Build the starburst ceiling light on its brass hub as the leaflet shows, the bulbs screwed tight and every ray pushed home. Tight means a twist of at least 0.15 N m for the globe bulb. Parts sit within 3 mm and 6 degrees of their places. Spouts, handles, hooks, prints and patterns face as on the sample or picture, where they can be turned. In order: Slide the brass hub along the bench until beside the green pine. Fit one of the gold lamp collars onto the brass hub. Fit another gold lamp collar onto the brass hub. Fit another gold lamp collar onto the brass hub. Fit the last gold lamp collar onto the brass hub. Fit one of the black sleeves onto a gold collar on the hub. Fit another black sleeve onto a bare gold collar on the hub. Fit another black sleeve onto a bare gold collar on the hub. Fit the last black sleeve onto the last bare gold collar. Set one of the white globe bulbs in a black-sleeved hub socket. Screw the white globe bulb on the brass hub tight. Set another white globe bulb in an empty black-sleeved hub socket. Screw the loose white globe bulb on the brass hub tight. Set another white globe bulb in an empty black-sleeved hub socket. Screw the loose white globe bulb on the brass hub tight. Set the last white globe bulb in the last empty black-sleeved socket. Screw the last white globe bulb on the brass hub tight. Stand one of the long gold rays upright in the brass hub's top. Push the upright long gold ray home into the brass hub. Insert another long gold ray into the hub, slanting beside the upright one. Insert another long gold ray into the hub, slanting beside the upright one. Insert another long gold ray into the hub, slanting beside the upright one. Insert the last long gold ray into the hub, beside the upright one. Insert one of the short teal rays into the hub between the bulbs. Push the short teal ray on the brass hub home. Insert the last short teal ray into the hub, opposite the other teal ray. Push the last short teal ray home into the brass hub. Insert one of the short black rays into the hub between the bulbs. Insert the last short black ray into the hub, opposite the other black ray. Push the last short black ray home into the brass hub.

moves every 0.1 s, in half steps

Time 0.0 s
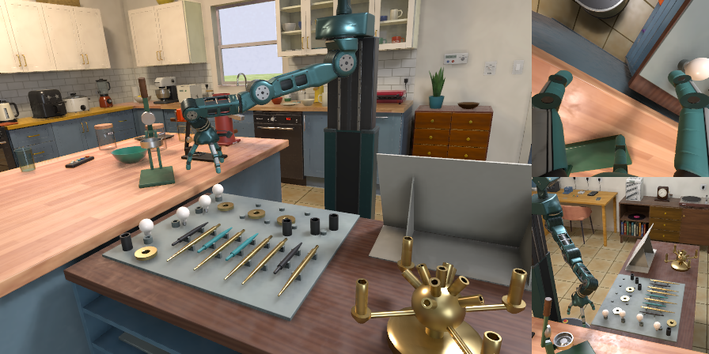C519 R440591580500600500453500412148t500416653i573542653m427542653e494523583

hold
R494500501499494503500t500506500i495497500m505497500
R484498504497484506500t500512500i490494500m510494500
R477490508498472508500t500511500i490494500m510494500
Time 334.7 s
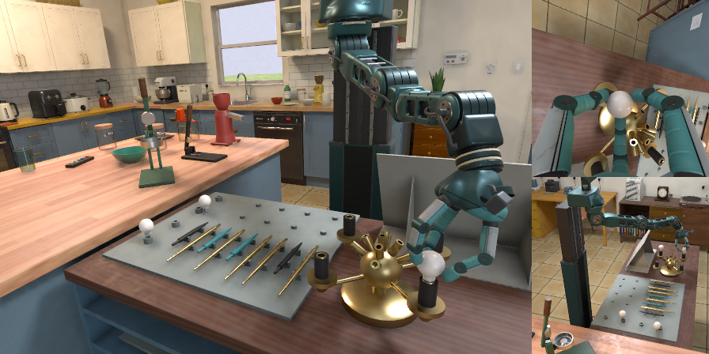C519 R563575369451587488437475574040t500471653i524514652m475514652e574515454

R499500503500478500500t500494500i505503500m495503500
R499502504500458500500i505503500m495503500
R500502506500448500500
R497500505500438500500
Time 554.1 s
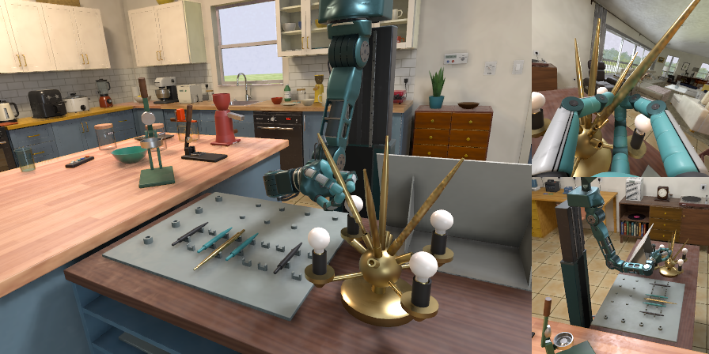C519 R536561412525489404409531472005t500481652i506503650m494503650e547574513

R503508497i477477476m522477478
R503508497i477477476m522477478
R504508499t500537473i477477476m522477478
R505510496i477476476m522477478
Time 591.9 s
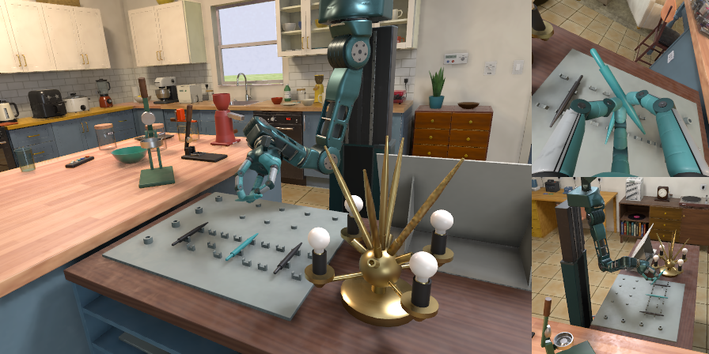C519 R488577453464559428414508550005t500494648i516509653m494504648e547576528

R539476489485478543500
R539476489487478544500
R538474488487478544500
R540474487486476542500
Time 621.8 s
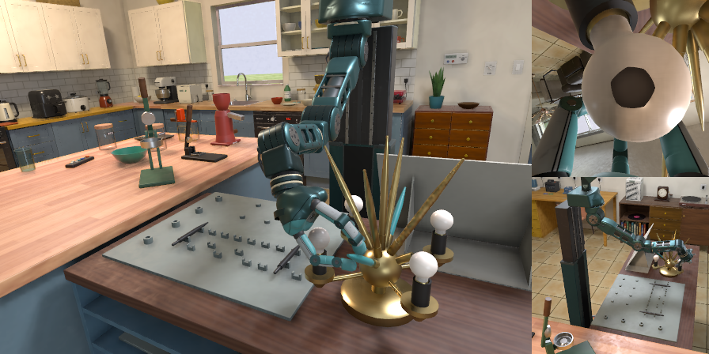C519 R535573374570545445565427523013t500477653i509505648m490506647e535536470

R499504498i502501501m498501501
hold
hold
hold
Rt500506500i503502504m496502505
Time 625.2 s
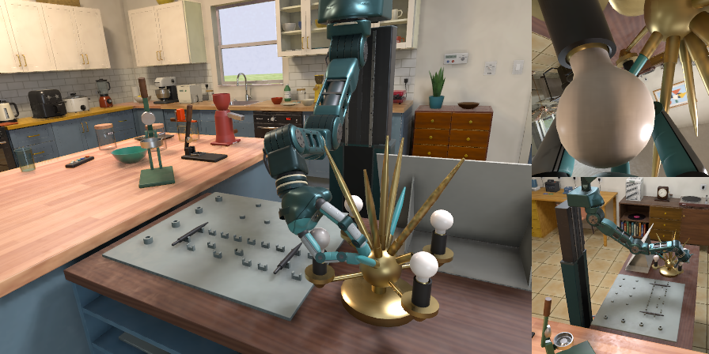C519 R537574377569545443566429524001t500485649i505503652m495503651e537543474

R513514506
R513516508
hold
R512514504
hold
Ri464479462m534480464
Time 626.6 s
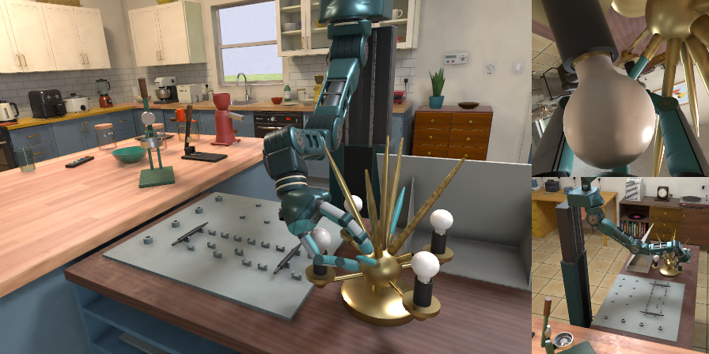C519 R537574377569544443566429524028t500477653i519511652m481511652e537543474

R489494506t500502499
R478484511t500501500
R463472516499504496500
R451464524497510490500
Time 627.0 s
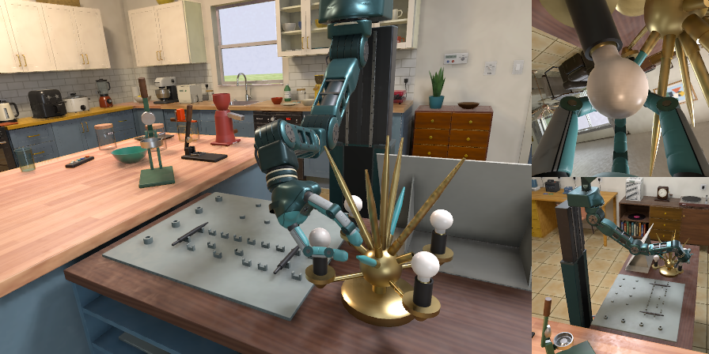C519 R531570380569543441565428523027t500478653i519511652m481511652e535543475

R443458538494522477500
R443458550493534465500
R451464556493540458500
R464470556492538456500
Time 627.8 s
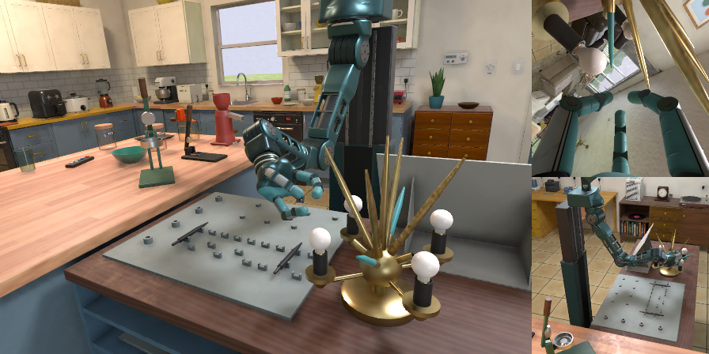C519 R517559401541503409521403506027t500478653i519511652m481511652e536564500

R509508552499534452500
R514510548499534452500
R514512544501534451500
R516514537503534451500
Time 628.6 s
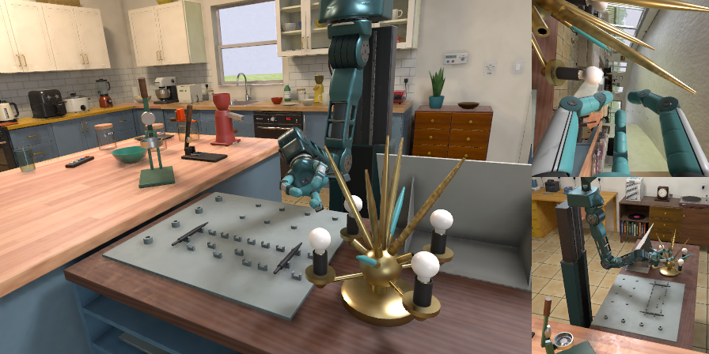C519 R521562416490497401455411507027t500478653i519511652m481511652e554577521

R504498499510528448500
R501496496512528448500
R501494491513528449500
R499494490513528449500
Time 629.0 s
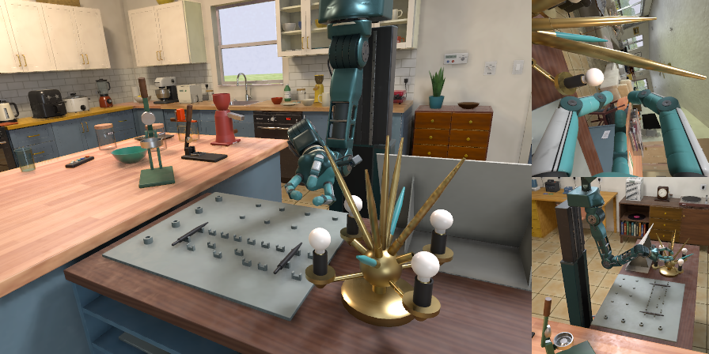C519 R521561415472513405427433513027t500478653i519511652m481511652e555577520

R500496494511528450500
R499502498511528450500
R499506504511530450500
R500510513511530450500
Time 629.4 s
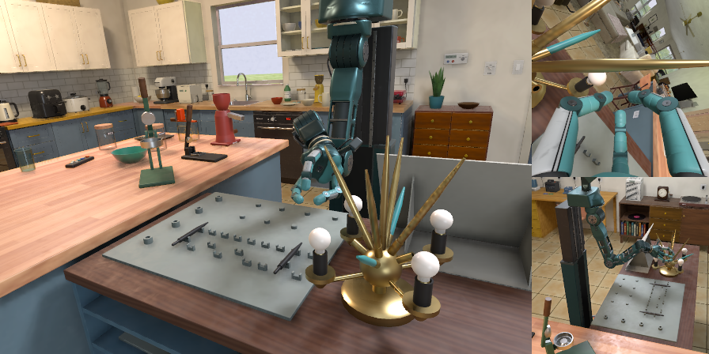C519 R520562415462530413413457524027t500478653i519511652m481511652e554576515

R498516520509532449500
R497522524509532449500
R496528527509530449500
R495530529507530449500
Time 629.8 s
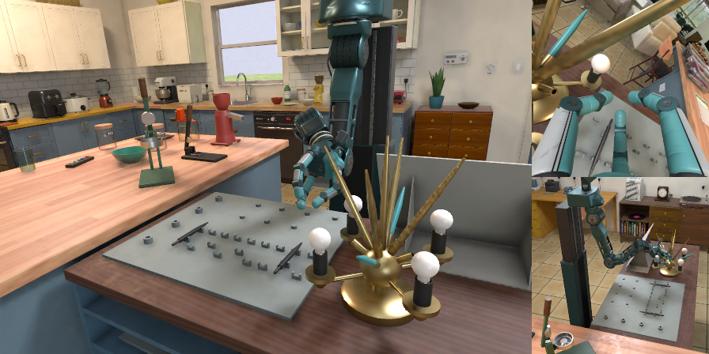C519 R520568421459553426411493545027t500478653i519511652m481511652e555576516

R494532527507530449500
R493532523507530449500
R489532518509530451500
R489534516509530451500
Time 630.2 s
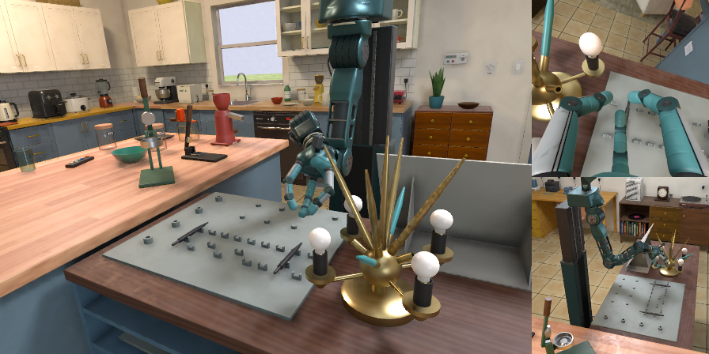C519 R518575426467571438425520563027t500478653i519511652m481511652e554576517

R485534513509528449500
R483534512510528448500
R483532512510528448500
R483534512509528449500
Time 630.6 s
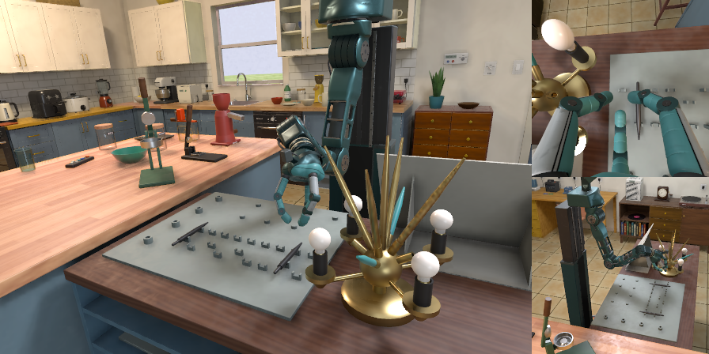C519 R515583429485585449452539578027t500478653i519511652m481511652e551575516

R482536516509528449500
R483536520509526449500
R484536522509526449500
R487540523507526449500
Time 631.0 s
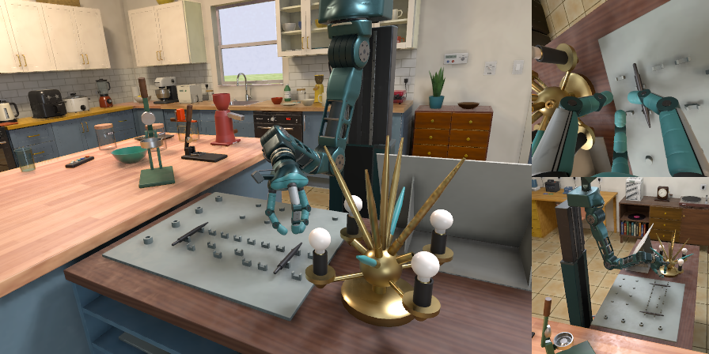C519 R513591433509589455485546587027t500478653i519511652m481511652e547575517

R489544525505526452500
R491550524505522456500
R495550518503516470500
R497544511501510483500
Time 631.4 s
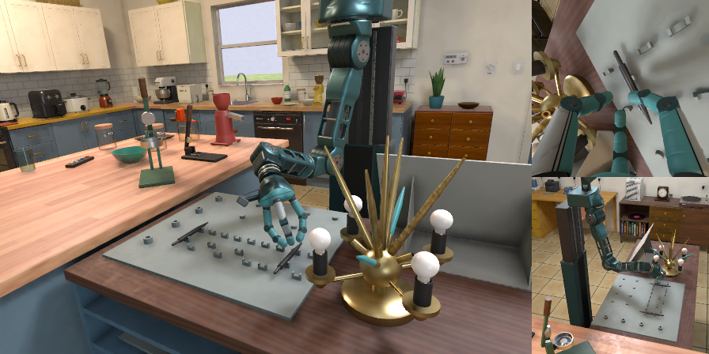C519 R512600437526585455509545589027t500478653i519511652m481511652e547575520

R499526504500504494500
hold
hold
R500500500
R500502500
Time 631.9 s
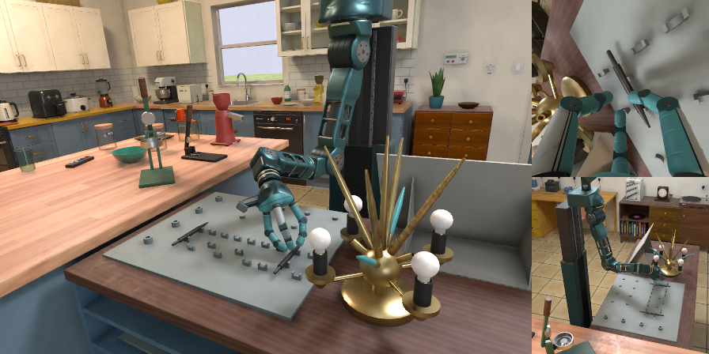C519 R512603438528584454512545589027t500478653i519511652m481511652e547575521

R500508500
R499514498
R497522499
R498526501502500499500
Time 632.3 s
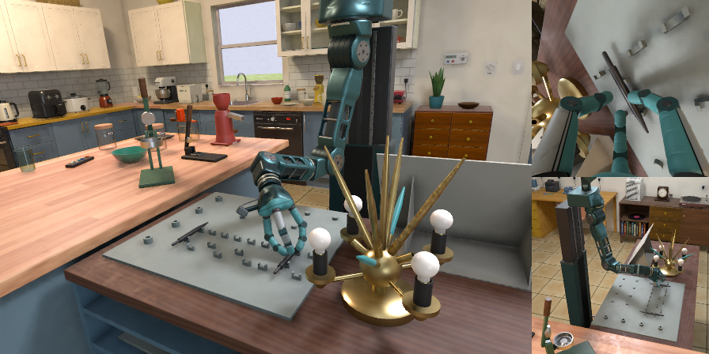C519 R511607437528584454512544589027t500478653i519511652m481511652e548575521

R500522500
R500516500
R500510500
hold
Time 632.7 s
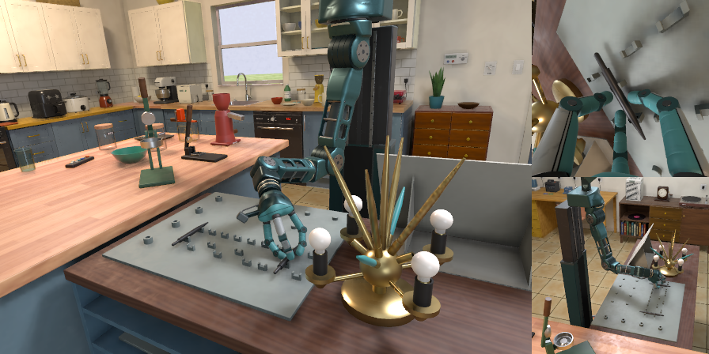C519 R511610437528585455512544589027t500478653i519511652m481511652e548576521

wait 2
Rt500505500i496498500m504498500
hold
R502500499500498500500t500505500i496498500m504498500
Rt500505500i496498500m504497500
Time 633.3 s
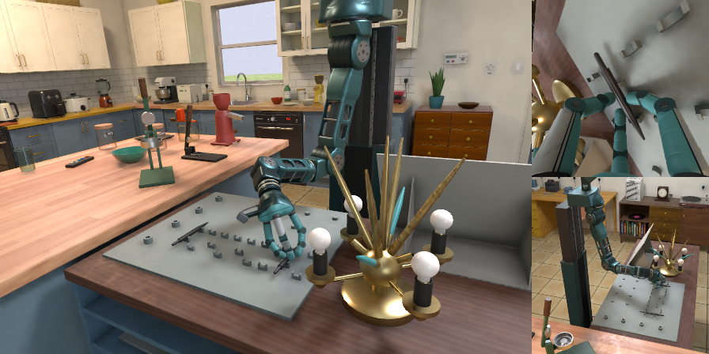C519 R511610437528585455511544589020t500483653i516509653m484509653e548576521

Rt500501500i500500499m502499500
R501500497t500512494i484491491m515491491
R503500497t500523485i469482477m529483477
Rt500526482i464480471m532482473
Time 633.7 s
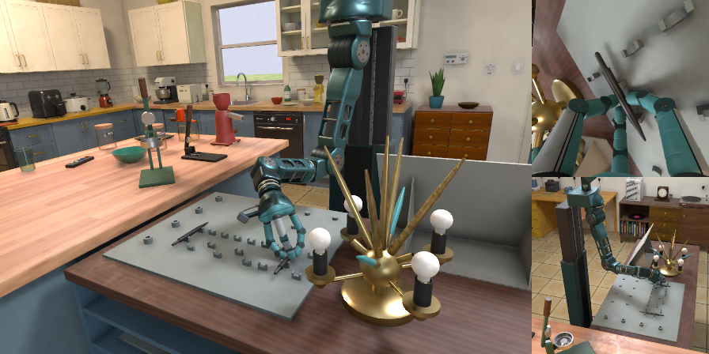C519 R512610437528585455511544589009t500491649i516509652m491505649e548575521

Rt500519487i463478469m526486479
R502500499i460477465m525487480
Rt500519487i458476460m528485476
R502498499i459476461m528486476
R502488499t501519488i460477464m528486477
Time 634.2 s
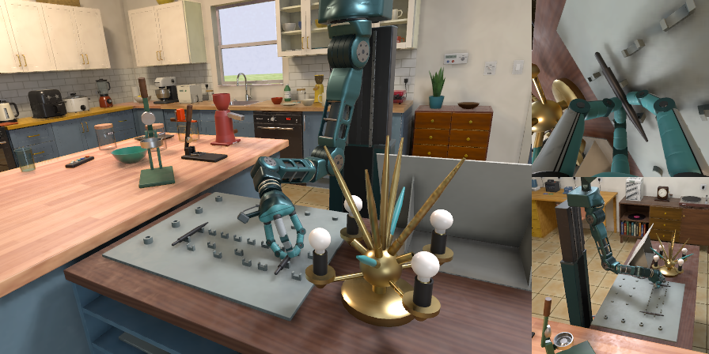C519 R512610437528585455511544589005t500494647i516509652m493504648e548576521

R502478499t501518488m528487477
R500470500t501518488i460477463m528488477
R500468500t501518488i459477462m528488477
R498480501t501518488m528489477
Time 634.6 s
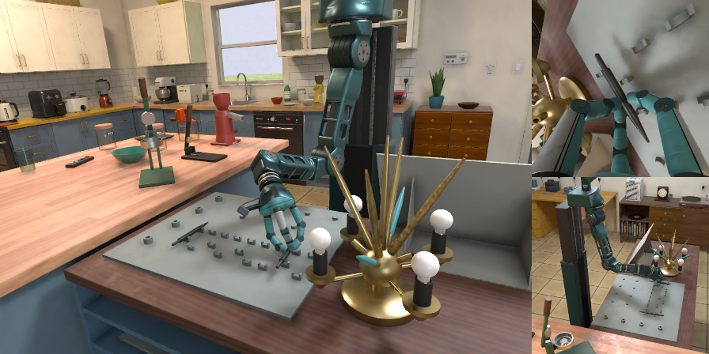C519 R512604437528585455511544589005t500494647i516509652m494504648e547575520

Rt501518488m528489477
R500498500t501518488m529489478
Rt502518489m529490478
R500496500t502517489i459476461m529490478
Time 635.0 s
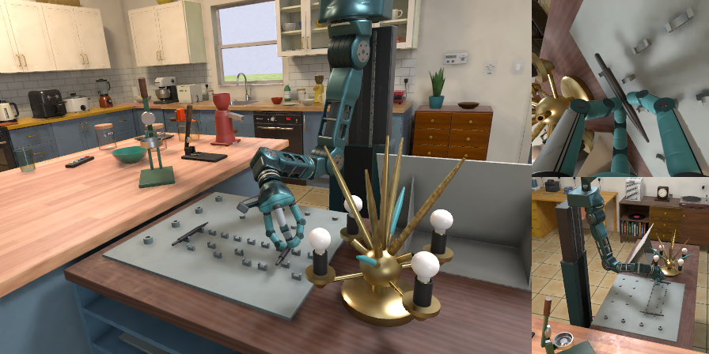C519 R512603437528585455511544589005t500494648i516509652m493504648e547575520

R500480500497500505500t502517489m529490478
R499462498496498512500t502517488i459476460m529491478
R501462496491492524500t502517489m529491478
R498472494488488533500t502517489m529491479
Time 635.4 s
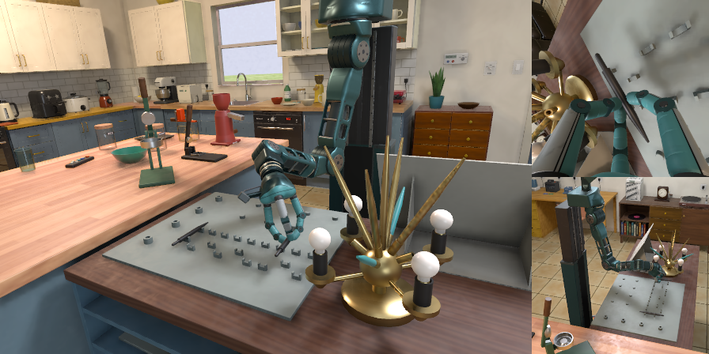C519 R512597436522585453505548588005t500494648i516509652m493504648e548575520

R498482494484486541500t502517489m529492478
R498488494483484545500t502516489i458476459m529492479
R498490494483484545500t502516490m528492479
R498490492483484545500t502516490m528493480
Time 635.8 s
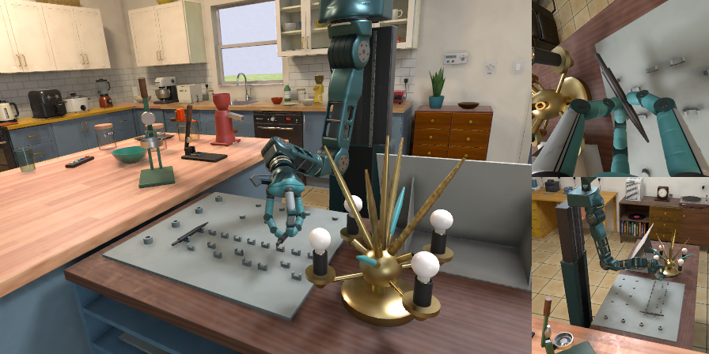C519 R511594435500583444479555581005t500494648i516509652m493504648e553577524

R499488492483484545500t502516490i458476458m528493480
R500488494483484545500t502516490m528494480
R498488494483486545500t502515490m528494480
R498488494485486545500t503515490i458476457m528494480
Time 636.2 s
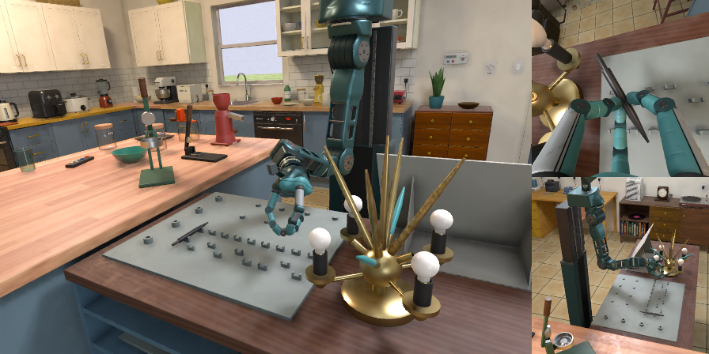C519 R510591433481572433452552571005t500494648i516509652m493504648e557578528

R500488494486484547500t503515491m528495481
R502488493484484547500t503515491m528495481
R502488493484486547500t503514491i458476456m528495481
R502488493486486547500t503514491m528496481
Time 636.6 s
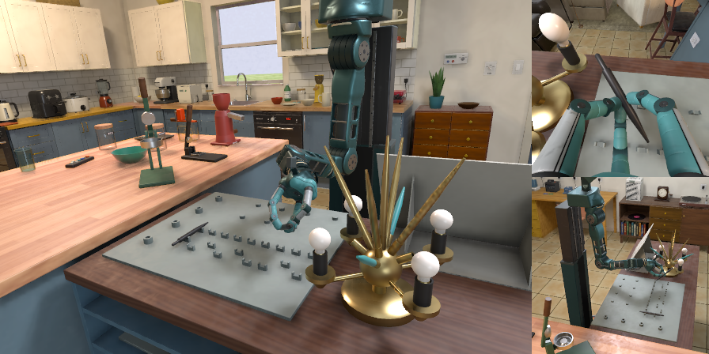C519 R509588431467555424429539559005t500494648i516509652m493504648e561579531

R502488493486486547500t503514492m528496482
R502488493484486547500t503514492m528497482
R503488495484488547500t503514492m528497483
R503488495484488547500t503513492i458476455m528497483
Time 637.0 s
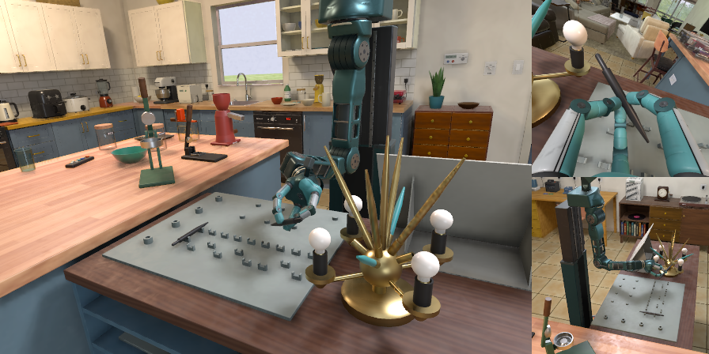C519 R510585430459533415414518548006t500493648i516509652m493504648e564579534

R504486492486488547500t503513492m528498483
R504486492486488547500t503513492m528498483
R504486494484488547500t503513492m528498483
R503488495484488547500t503513492m528498483
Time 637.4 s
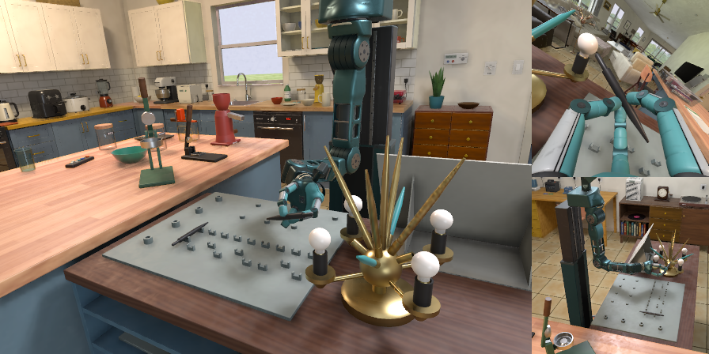C519 R511582428459509409409492540006t500493648i516509652m493504648e564579534

R504488494484488547500t503513492m528499483
R504486494485488549500t503513493m528499483
R506486494485488549500t503513493m528499483
R506486492484488547500t503513492m528499483
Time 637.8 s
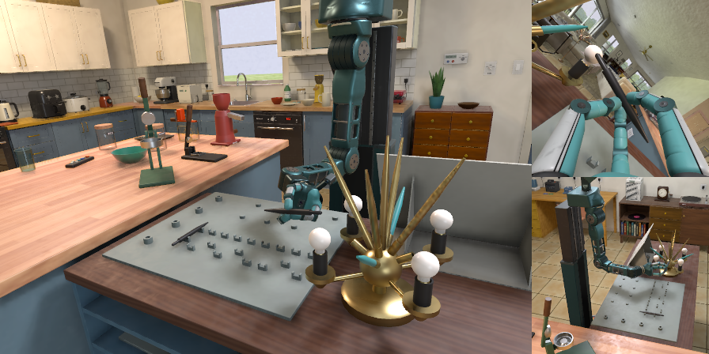C519 R512578427468486406413464535006t500493648i516509652m493504648e563579533

R506486494484488547500t503513492m528499483
R506486494484488547500t503513492m528499483
R508488493484488547500t503513492m528499483
R506490494484490547500t503513492m528499483
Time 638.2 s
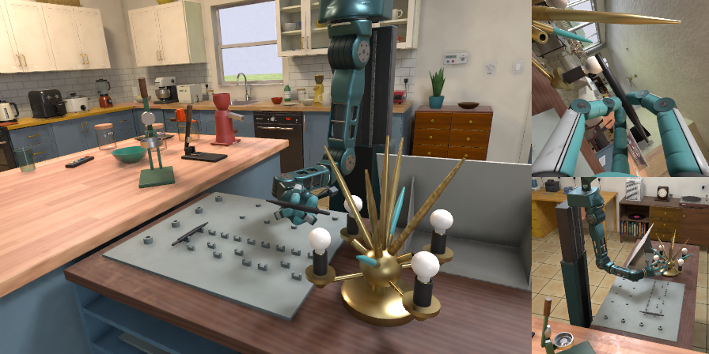C519 R514575426485466407427441533006t500493648i516509652m493504648e558579529

R506490494484490547500t503513492m528499483
R506488494483488545500t503513492m527499483
R506488494483488545500t503513492m527499483
R506490492484488547500t503513492m528499483
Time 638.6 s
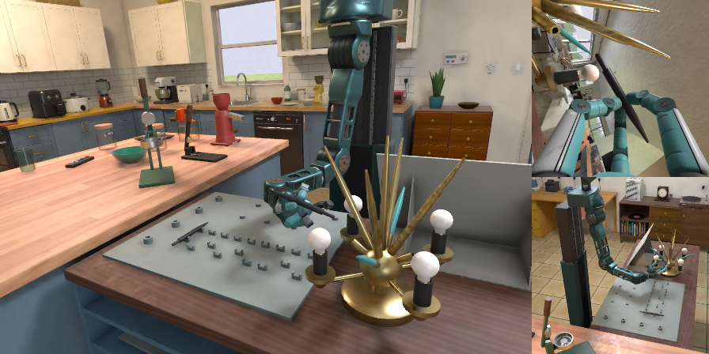C519 R516572424506453412447423537006t500493648i516509652m493504648e552577524

R506492492484488547500t503513492m527499483
R508494491483488545500t503513492m527499483
R515500487483490544500t503513492m527499483
R522508482483490539500t503513492m527499483
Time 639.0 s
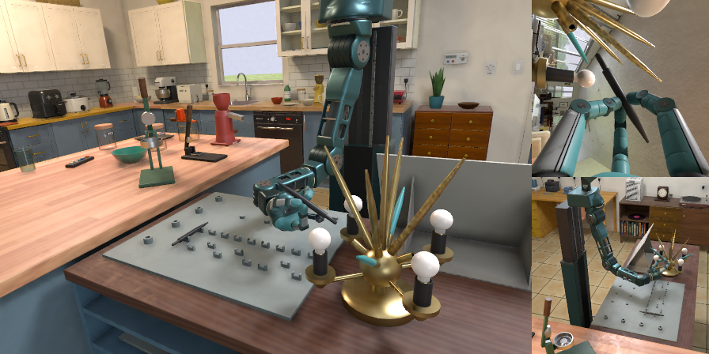C519 R518571423530449420471415544006t500493648i516509652m493504648e546575519

R529516480489494525500t503513492m527499483
R531520479496498512500t503513492m527499483
R521516487t503513492m527499483
Rt503513492m527499483
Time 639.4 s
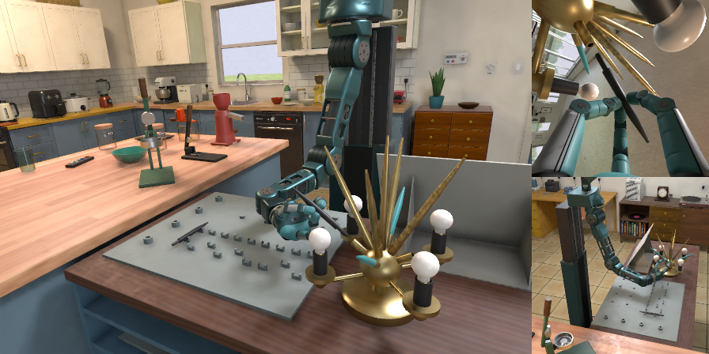C519 R524575419539449423480414547006t500493648i516509652m493504648e545574516

Rt503513492m527499483
Rt503513492m527499483
Rt503513492m527499483
Rt503513492m527499483
R502500499t503513492m527499483
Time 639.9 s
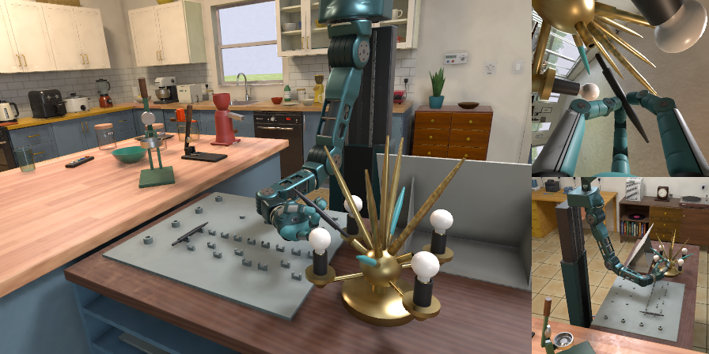C519 R524575419538449423480414547006t500493648i516509652m493504648e545574516

R506504498500498500500t503513492m527499483
R507506496t503513492m527499483
R507506496501500502500t503513492m527499483
R509506495t503513492m527499483
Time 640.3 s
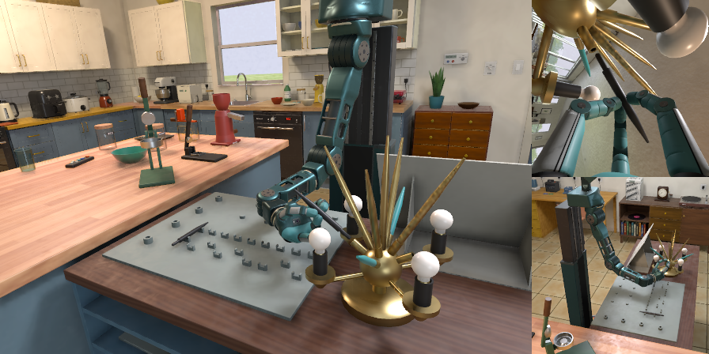C519 R525576418539449423480414547006t500493648i516509652m493504648e545574515

R509508495t503513492m527499483
R507506496t503513492m527499483
R507506496t503513492m527499483
R507506496502498499500t503513492m527499483
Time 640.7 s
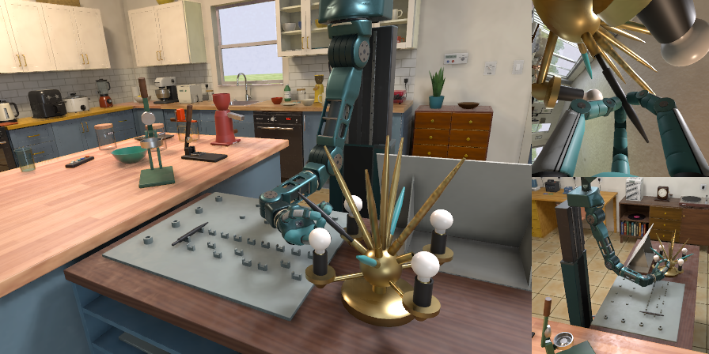C519 R527577417539450423481414547006t500493648i516509652m493504648e546574515

R507506496t503513492m527499483
R507504496t503513493m527499484
Rt503513493m527499484
R506502498501500502500t503513492m527499483
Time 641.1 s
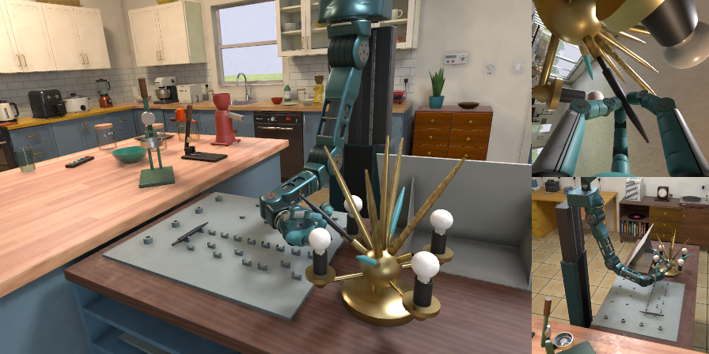C519 R527578417539450423480414546006t500493648i516509652m493504648e545573515

Rt503513492m527499484
Rt503513492m527499484
R508504498t503513492m527499483
R511508494t503513492m527499483
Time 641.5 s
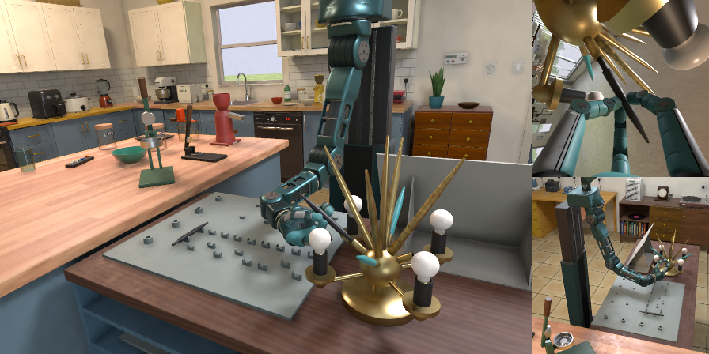C519 R527578417540450423481413546005t500494648i516509652m493504648e546574515

R514512491t503513493m527499484
R518512490t503513493m527499484
R520514489t503513492m527499483
R520514489t503513492m527499484
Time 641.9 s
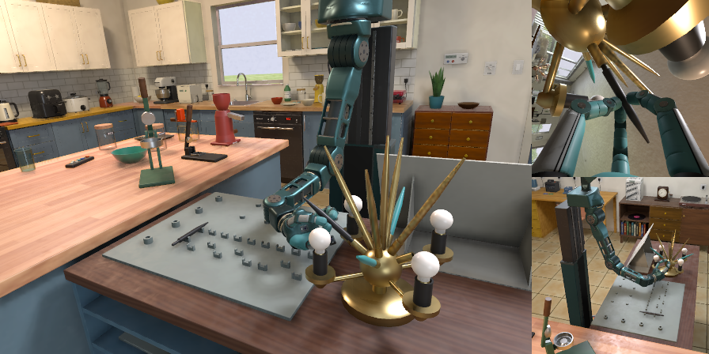C519 R530580415539450423481414546005t500494648i516509652m493504648e546574514

R518512490t503513492m527499484
R516512491t503513492m527499483
R515510493t503513492m527499483
R511508496503498501500t503512493m528499484
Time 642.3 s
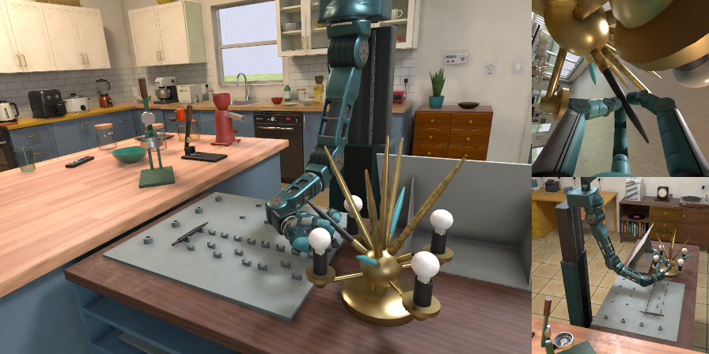C519 R531581415539450423481414547005t500494648i516509652m493504648e546573514

Rt503512493m528499484
Rt503512493m528499484
Rt503512492m528499483
R510506497t502506497i474485482m514497493
R504502499500498500500t500501500i499500500m501500500
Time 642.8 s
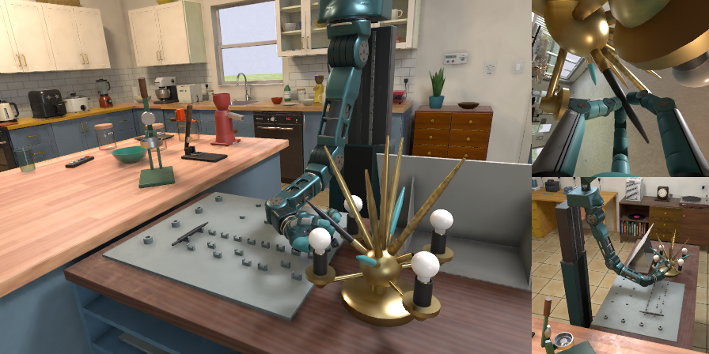C519 R531581415540450423481413546006t500493648i516509652m493504649e546573514

R501500502t500499500i501500500m499500500
Rt500498500m499501500
Rt500498500i500500499m499501500
Rt500497500i501500499m498501500
